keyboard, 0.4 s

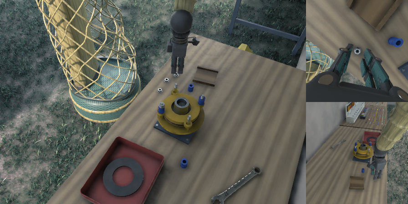R 106 762 835, 0 100 0, -3 0 -100, 32. Camera 815, 0 77 64, 100 0 0

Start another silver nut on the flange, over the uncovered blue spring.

> a1 f2 w1 q1
